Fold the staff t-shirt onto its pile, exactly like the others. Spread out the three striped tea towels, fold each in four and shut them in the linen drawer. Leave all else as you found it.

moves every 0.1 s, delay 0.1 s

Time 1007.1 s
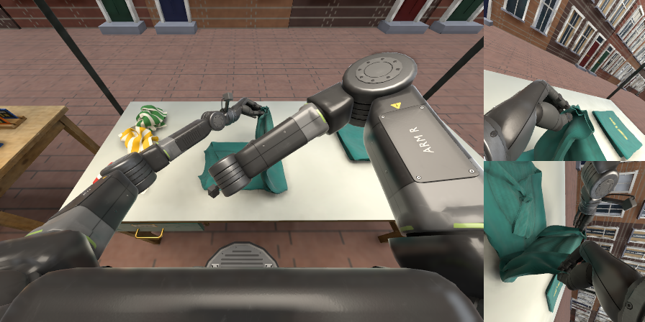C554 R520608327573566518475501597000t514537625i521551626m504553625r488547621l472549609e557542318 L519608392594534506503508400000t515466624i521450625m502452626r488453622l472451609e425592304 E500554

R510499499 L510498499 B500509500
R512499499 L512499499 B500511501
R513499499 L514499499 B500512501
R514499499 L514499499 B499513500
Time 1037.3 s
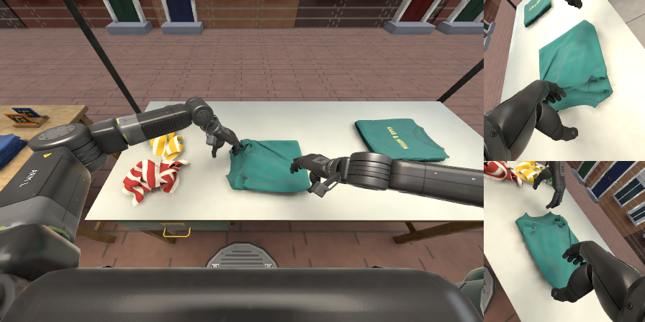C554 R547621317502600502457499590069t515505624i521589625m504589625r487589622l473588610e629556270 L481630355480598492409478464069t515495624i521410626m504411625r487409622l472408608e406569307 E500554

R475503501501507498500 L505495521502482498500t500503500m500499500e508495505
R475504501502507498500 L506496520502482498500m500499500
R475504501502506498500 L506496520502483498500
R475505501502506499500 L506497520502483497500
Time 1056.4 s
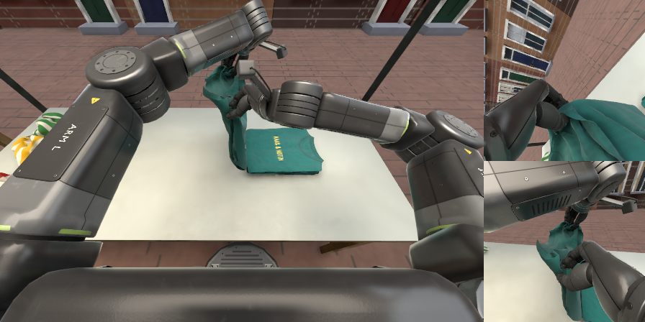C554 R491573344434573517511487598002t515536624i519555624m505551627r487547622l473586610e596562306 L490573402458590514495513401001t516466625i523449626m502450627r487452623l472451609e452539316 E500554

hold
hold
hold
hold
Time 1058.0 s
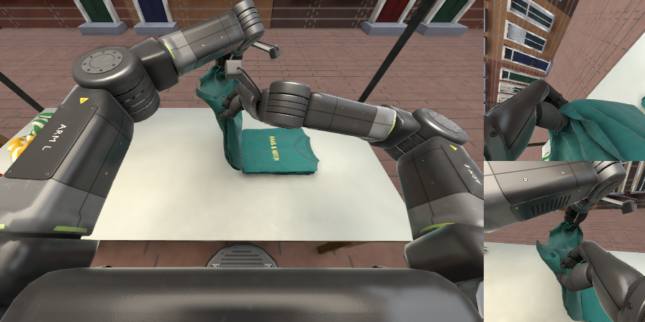C554 R485573344434573517511487599002t515536624i519555624m505551627r487547622l473586610e590562309 L484573402458590514495513401001t516466625i523449626m502450627r487452623l472451609e445539317 E500554

R488498499 L488499499 B500489500
R487498499 L487499498 B500488500
R487499498 L487499498 B501488500
R487499498 L487498498 B501488499
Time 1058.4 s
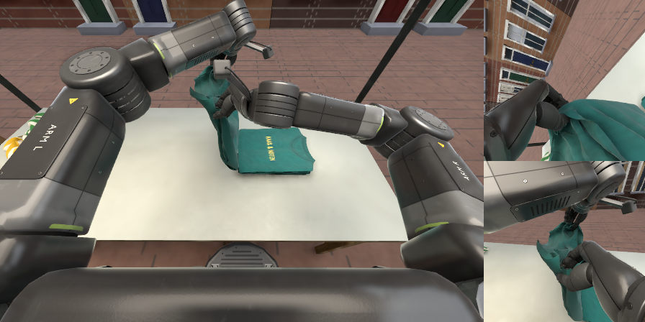C554 R480573344434573517511487599002t515536624i519555624m505551627r487547622l473586610e586562311 L480573402458590514495513401001t516466625i523449626m502450627r487452623l472451609e441539317 E500554

R485499499e486496506 L485499499 B500487499
R485499499 L485499499 B500486500
R484498498 L485498498 B500485501
R484498498 L484497498e486498498 B500485500
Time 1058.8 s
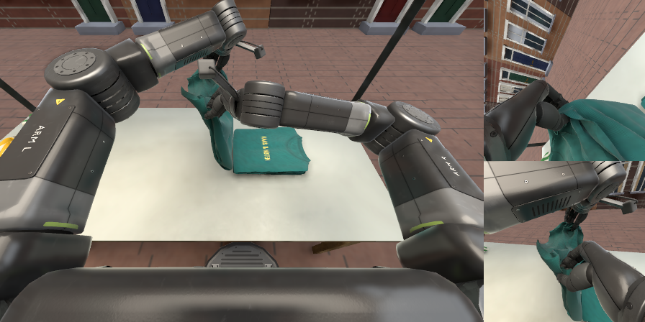C554 R474573344434573517511487599002t515536624i519555624m505551627r487547622l473586610e580561313 L474573402458590514495513401001t516466625i523449626m502450627r487452623l472451609e435539316 E500554

R484499498 L484499499e487498498 B500484500
R484499498 L483499499e487498498 B500484500
R484499499 L483499499 B500484500
R483498499 L483498498 B501484499
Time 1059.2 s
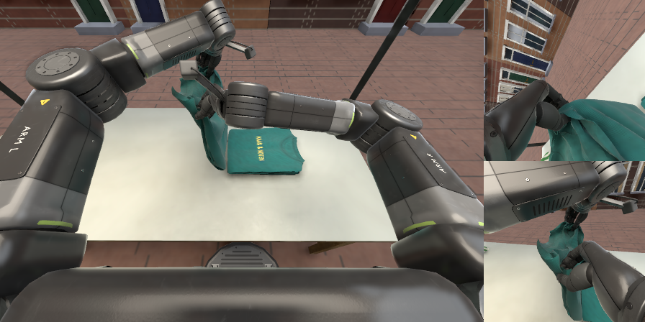C554 R467574344434573517511487599002t515536624i519555624m505551627r487547622l473586610e572561315 L466574402458590514495513401001t516466625i523449626m502450627r487452623l472451609e428539315 E500554

R482499498 L482498498 B501483500
R482499498 L482498499 B500483500
R483499498 L483498499 B500483500
R483498498 L483498498 B500482500
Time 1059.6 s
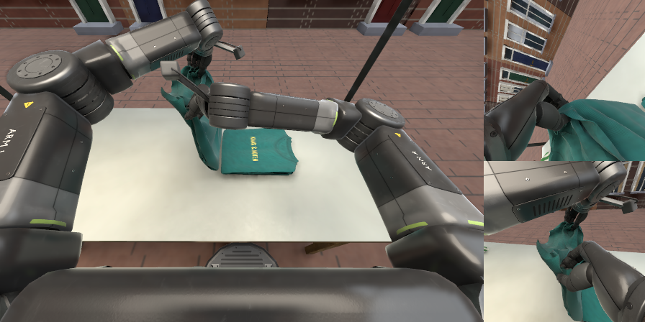C554 R460574344434573517511487599002t515536624i519555624m505551627r487547622l473586610e566561316 L460574402458590514495513401001t516466625i523449626m502450627r487452623l472451609e423540314 E500554

R483498499 L483499498 B500482500
R484498499e484495502 L483499498 B500483500
R483499498 L483499498 B500483500
R483499498 L482498499 B500483500
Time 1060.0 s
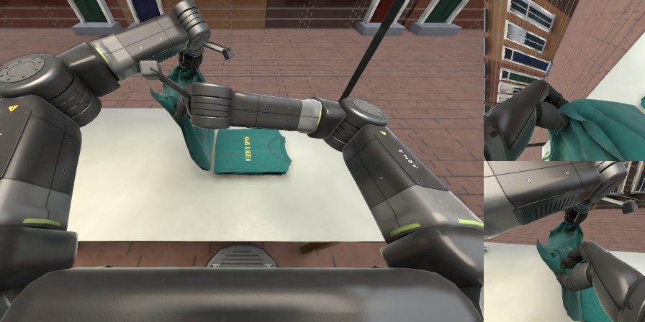C554 R453573344434573517511487599002t515536624i519555624m505551627r487547622l473586610e558561317 L452573401458590514495513401001t516466625i523449626m502450627r487452623l472451609e417540313 E500554

R483499498 L483498499 B501484500
R484499499 L484499498 B501484500
R484499499 L484499499e489498495 B500484499
R485499498 L485498499 B500484499
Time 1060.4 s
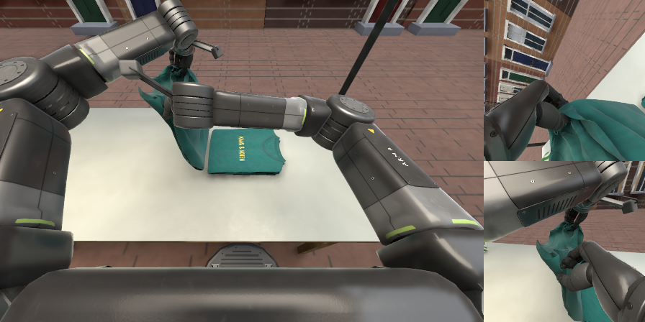C554 R445573344434573517511487599002t515536624i519555624m505551627r487547622l473586610e551560317 L445573401458590514495513401001t516466625i523449626m502450627r487452623l472451609e412541311 E500554

R485498497 L485497498 B500484500
R486498498 L486499498 B500484500
R485498499 L485499498 B500485500
R486498499 L487498499 B500486500
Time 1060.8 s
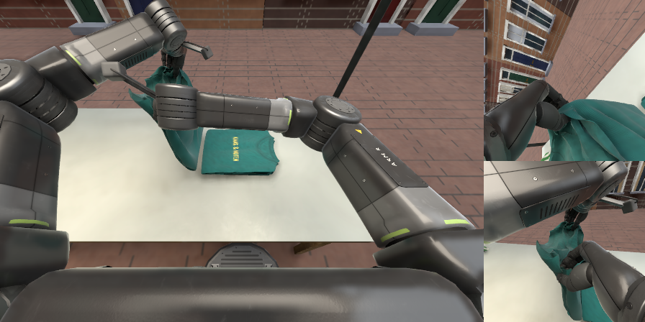C554 R438574344434573517511487599002t515536624i519555624m505551627r487547622l473586610e544560317 L438574401458590514495513401001t516466625i523449626m502450627r487452623l472451609e408541309 E500554

R487499499 L486498499 B500487500
R487499498e487497498 L487499498 B500487500
R488498498e488495498 L488499498 B501487500
R490498498 L489498499 B501488500
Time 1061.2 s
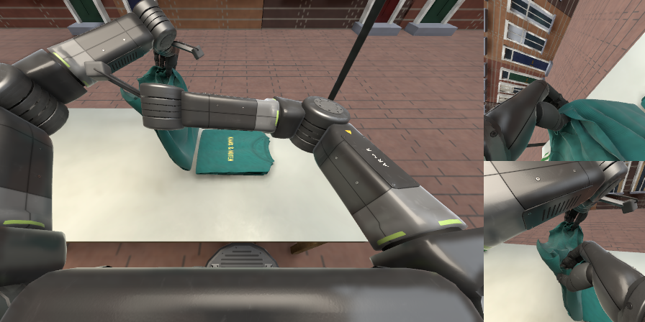C554 R432574344434573517511487599002t515536624i519555624m505551627r487547622l473586610e538559316 L431574401459590514495513401001t516466625i523449626m502450627r487452623l472451609e404541307 E500554

R491498499 L490498499 B500489500
R491499499 L491499499 B500490500
R490498498 L490498498 B500490500
R491498498 L492498498 B500491500
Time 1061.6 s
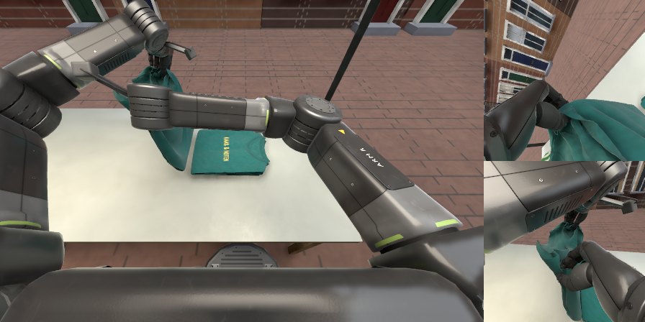C554 R428574344434573517511487599002t515536624i519555624m505551627r487547622l473586610e534558315 L427574401458590514495512401001t516466625i523449626m502450627r487452623l472451609e401542305 E500554

R493498499 L493498498 B500492500
R494498498 L494498499 B500493500
R495499499 L494498499 B500493500
R495499499 L495498499 B500494500
